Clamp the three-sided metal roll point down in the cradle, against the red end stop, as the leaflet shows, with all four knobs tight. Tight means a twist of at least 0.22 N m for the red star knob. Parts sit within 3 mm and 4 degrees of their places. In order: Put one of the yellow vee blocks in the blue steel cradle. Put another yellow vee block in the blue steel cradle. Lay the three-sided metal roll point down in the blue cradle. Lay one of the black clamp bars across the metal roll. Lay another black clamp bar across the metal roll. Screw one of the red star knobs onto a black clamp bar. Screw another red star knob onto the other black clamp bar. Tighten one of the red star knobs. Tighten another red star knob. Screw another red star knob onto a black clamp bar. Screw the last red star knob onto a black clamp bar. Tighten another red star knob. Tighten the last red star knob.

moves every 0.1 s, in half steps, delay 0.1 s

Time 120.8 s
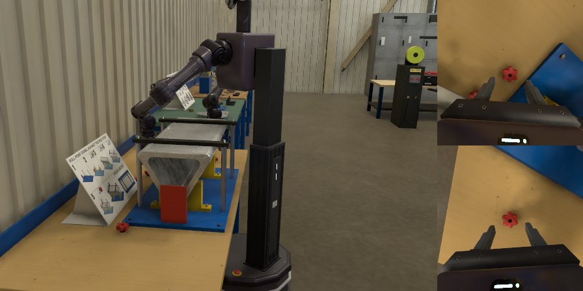C516 R497668822500600500408500460066e522555877 L414668761500600500591500541066e442568699

hold
R503510500 L502510501
R503522500 L502522501
R503536500 L503534500499500502500
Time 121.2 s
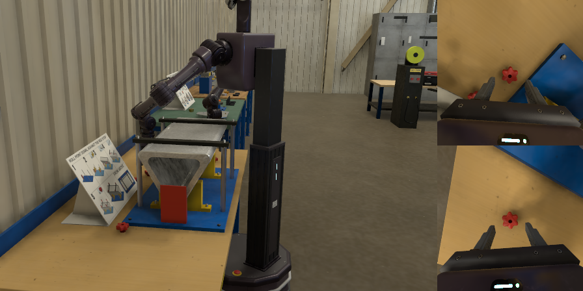C516 R498670822500600500408500461066e522555877 L414670761500600500591500541066e442568699

R502544501 L503544500
R503546500e508532486 L503546500
R502542501e517534490 L503540500
R502530501e513526492 L503528500
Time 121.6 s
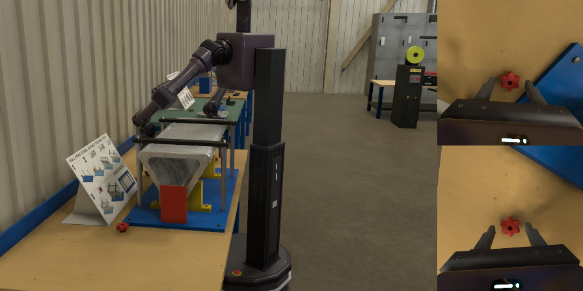C516 R498680821500600500408500460066e523561874 L414680761500600500591500541066e443572702

R503518502 L503518500
R501508498
R501502498
L502498501
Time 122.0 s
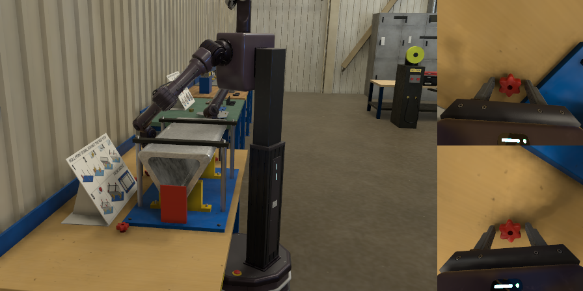C516 R498683821500600500408500460066e525565873 L414683761500600500591500540066e444574704

R502500501500498500460 L502498501500500500460
R504500501500498500460 L503498500500500500460
R503498500499500502460 L503498500500500500460
R503498500499500502460 L503498500500500500460
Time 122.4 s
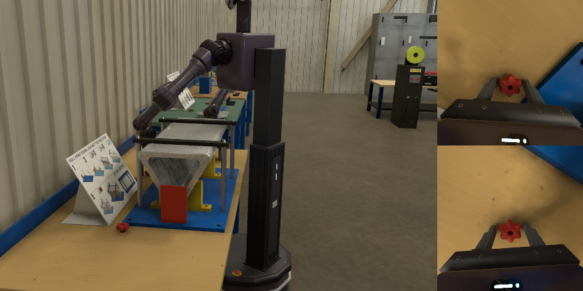C516 R498683822500600500408500460054e524565873 L414683761500600500591500540053e444574704

R502498501500500500460 L502498501500500500460
R502500501500500500490 L502498501500500500490
R503496500500500500490 L502496501500500500490
R503484500500500500490 L503482500500500500490
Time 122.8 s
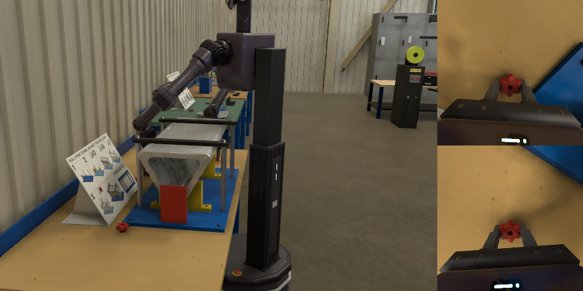C516 R498683822500600500408500460042e525565873 L414683761500600500591500540042e444574704

R502468501 L503466500
R502452501 L503450500
R503442500 L503440500
R503448500 L501446498
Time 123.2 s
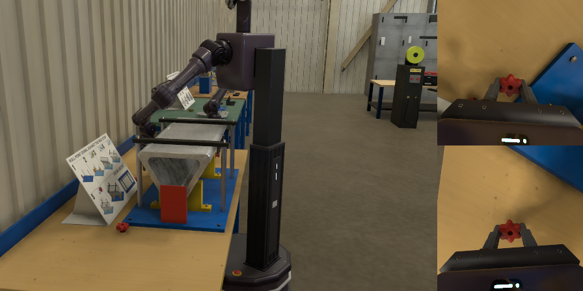C516 R498675822500600500408500460042e525561875 L414675761500600500591500541042e443572702

R503462500 L502460501
R502478501 L502478501
hold
hold
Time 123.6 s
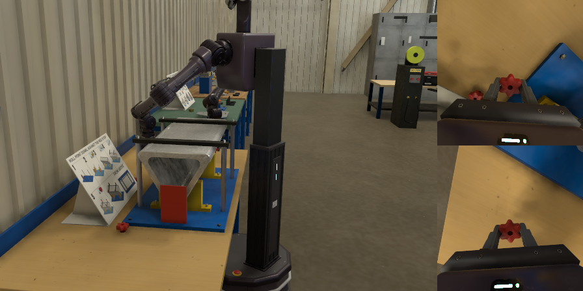C516 R498668822500600500408500460042e526558878 L414668761500600500591500540042e442568699

hold
hold
R502492501500496500500 L498494506
R502482504500488500500 L491490513
R502464511500474500500e492466511 L478484526
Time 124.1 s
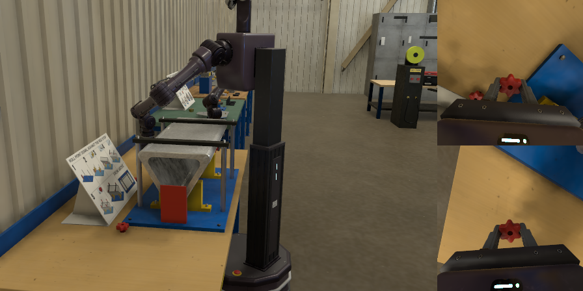C516 R498667822500600500410500457042e526557878 L413668762500600500591500540042e442569699

R500448520500458500500e491448519 L470478538
R498428533500442500500e498430526 L462464552
R498412543500432500500e508414533 L461448560
R496400549500430500500 L469430566e466484560
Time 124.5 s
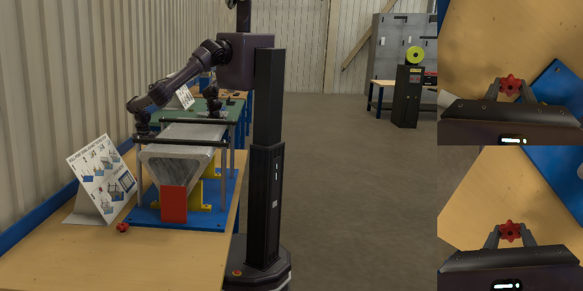C516 R497654827500600500431500428042e525546883 L405662772500600500591500541042e439570707

R498396553500432500500 L482416566499502502500e458464554
R498394553500434500500 L498406558e457450543
R499394552501436498500 L513402549500502500500e456436533
R498394550501438498500 L524404538500502500500e458422524
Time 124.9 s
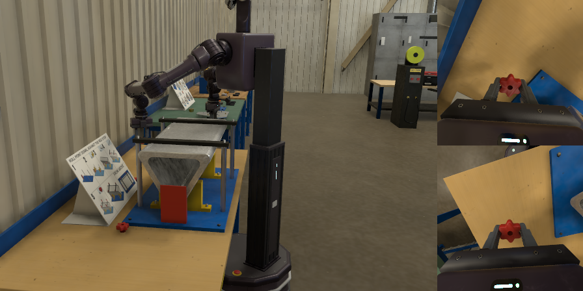C516 R496631839499600500476500403042e532525890 L402643785499600500592501540042e431563718

R499394549500436500500 L533410529500502500500e461410519
R501404546500440500500 L539418521e469412515
R502416541500446500500 L543420516e477418515
R500438530501460498500 L547424510e484426508
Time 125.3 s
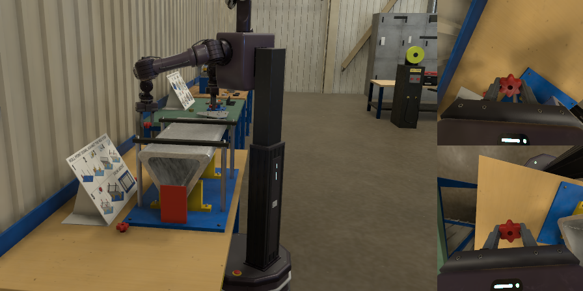C516 R495609850500600500522500402042e545508892 L409624791499600500592501539042e422544721

R499460519501474498500 L551426508500502497500e490432507
R500482507500486500500 L552432503e493436510
R502494501 L553438499500502500500e496440502
L555446489e502452497
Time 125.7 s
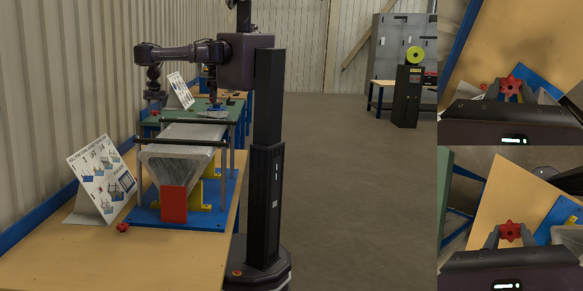C516 R495601853500600500539500408042e551503892 L420609793500600500593500538042e420528721

R503500500 L554456480e504458491
L549470474500498500500e505466484
L540484470e505474479
L527494473e504486481
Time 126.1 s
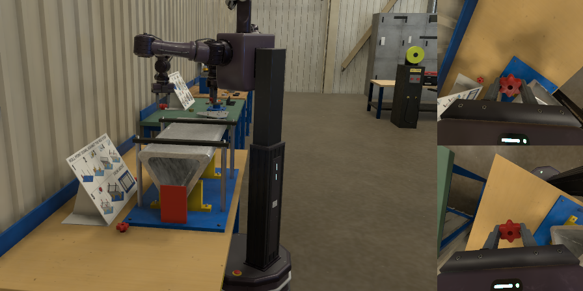C516 R495601853500600500539500408042e551503892 L432600787499600500592501538042e421517717

L516498482e502494487
L507498490e501496496
Le500494503
hold
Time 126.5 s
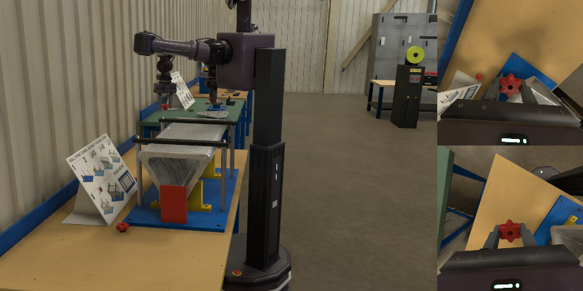C516 R495602853500600500539500408042e551503892 L434600785499600500592501538042e422516714

hold
L503498500
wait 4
R501498498
hold
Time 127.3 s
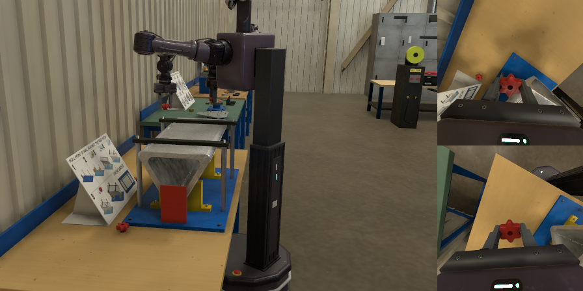C516 R495602853500600500539500408042e551503892 L434600785499600500592501538042e422516715

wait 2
R501490498e494494501 L501488498e499492502
R501474498e494478501 L503472500e499476502
R503458500e497462500 L503458500e500462503
R504448498e498454499 L504450498e500454503
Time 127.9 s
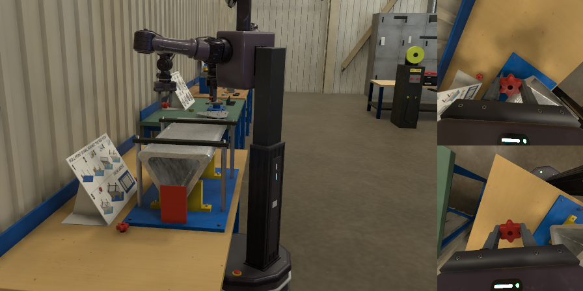C516 R495599853500600500539500408042e551501892 L433597785499600500592501538042e422513715

R504444498e498452499 L504444498e500452503
R503450500e498456499 L503450500e500454503
R501458498e496460499 L500458500e500460503
R501470498e493466500 L500468500e499464504
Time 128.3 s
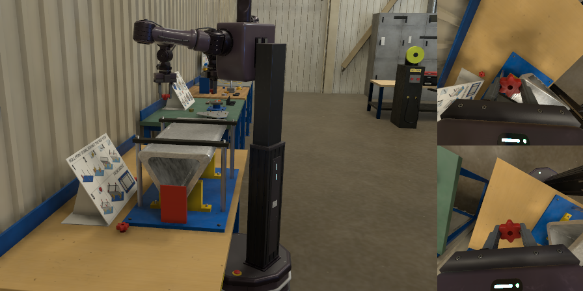C516 R495587853500600500539500408042e552490892 L434586785499600500592501538042e422503714

R501484498e492478501 Le499476504
R503496500 L503496500
hold
hold
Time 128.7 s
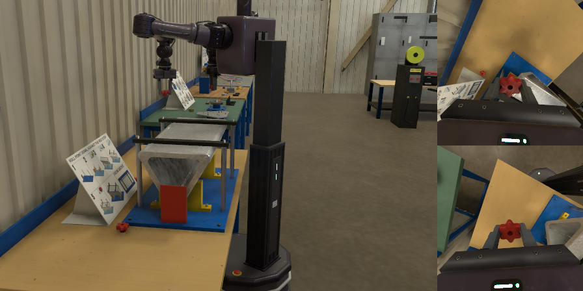C516 R495584853500600500539500408042e551485892 L433582785499600500592501538042e422498715

hold
hold
B492502506
B478506516
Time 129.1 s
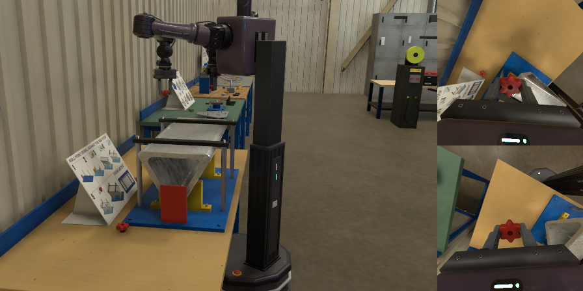C516 R495584853500600499539500408042e551485891 L434582784499600500592501539042e423498713

B464510526
L510494483503500500500 B458511530
B460510528
B471508520
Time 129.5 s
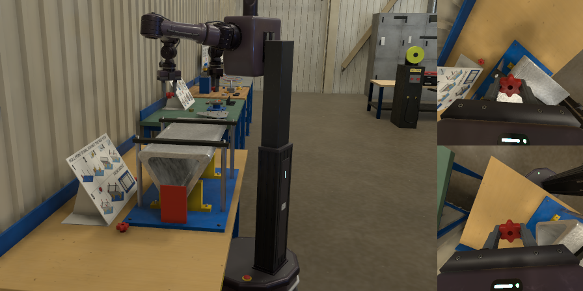C516 R499583836500600500546500411042e551485882 L443582763500600500589500545042e435498695

B486504510
B490504508
B481508516
B467513526
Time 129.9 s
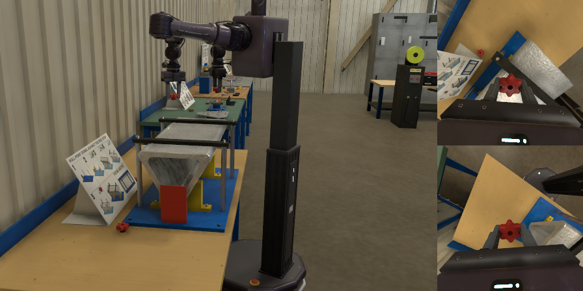C516 R499585829500600499550499413042e551486872 L447583753500600499587500550042e446498680

B460515531
B461515529
B471510522
B486505509
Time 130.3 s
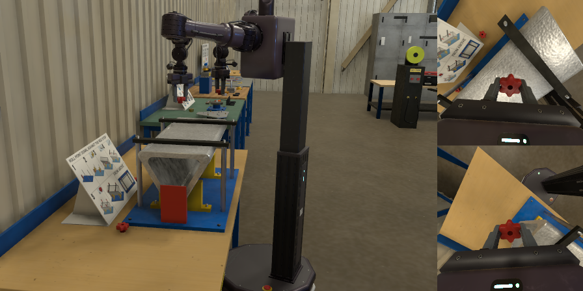C516 R506582807499600501557501418042e551485860 L460582727499600501583500556042e460498659

B490505508
B481511516
B468517526
B462520531
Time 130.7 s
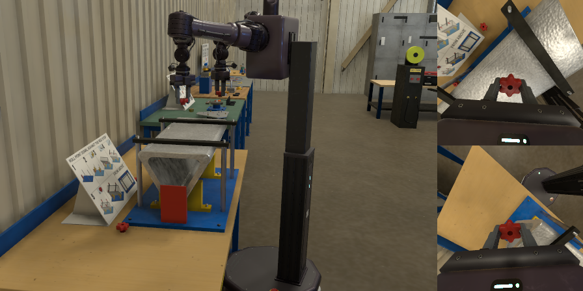C516 R504586804501600498560498420042e552486853 L461583723501600498580500559042e467498651

B464518529
B475511521
B488506509
B489508508
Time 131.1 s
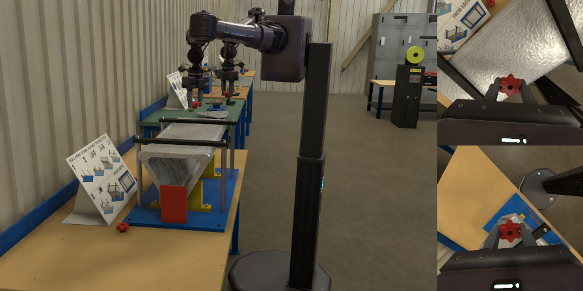C516 R514581778499600502566503425042e551485838 L478581693498600502575500566042e486498627

R479514539495502496500 B479514516
B469521526
B465524530
R526482457 B468521527
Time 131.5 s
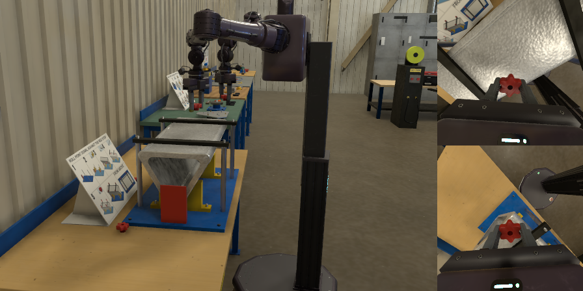C516 R512585774501600498569497428042e552486828 L480583688501600498572501569042e495498617

B478513518
B489507508
B489509509
B480517518
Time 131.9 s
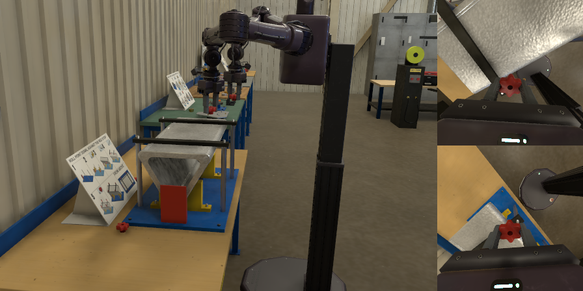C516 R521582754499600501574501432042e553485816 L493582666499600501568500573042e509498601

B470524527
B467527530
B471523528
B482515517
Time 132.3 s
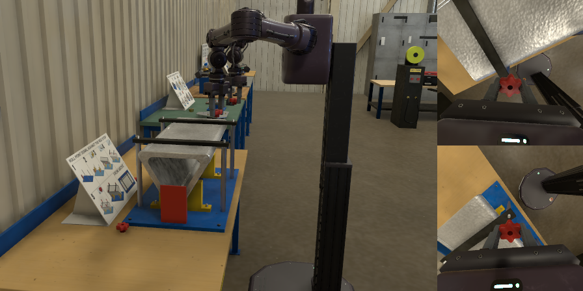C516 R524584739501600499578499438042e553485801 L503582649500600500562500578042e526498583

hold
hold
hold
hold
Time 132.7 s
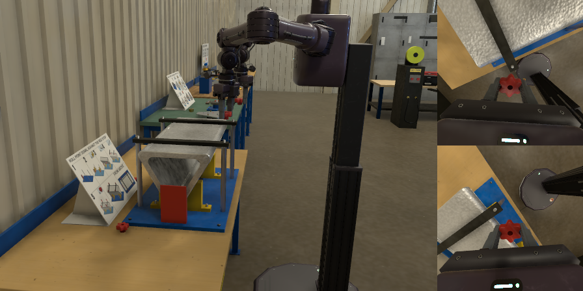C516 R526584735500600500580500440042e555486796 L507582644500600500561500579042e531497578

hold
hold
L515496479
hold
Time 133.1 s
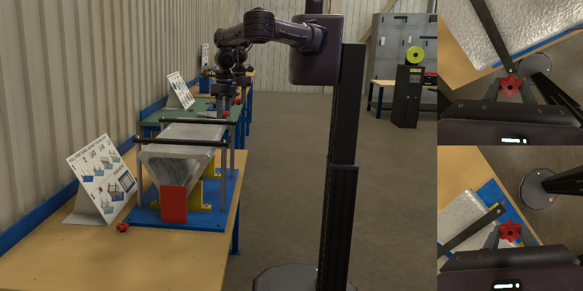C516 R526583734500600500580500440042e554485796 L507582644499600500561500579042e533498577

hold
hold
R500502510500490500500 L501500508
R506502502500478500500 L508500496e502492501
